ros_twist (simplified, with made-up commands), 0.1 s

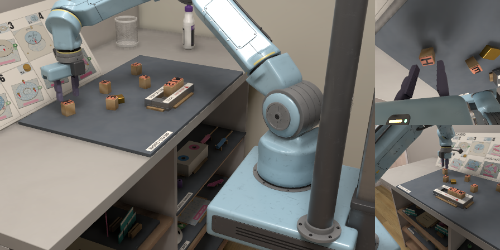R 635 76 69, 0 -1 -100, -32 -95 1, 38. Camera -181 1051 573, 40 -81 -44, -90 -44 0

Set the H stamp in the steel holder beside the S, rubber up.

twist: {linear: {x: 0.003, y: 0.002, z: -0.003}, angular: {x: 0.00, y: 0.00, z: 0.00}}
gripper: {position: 0.038}
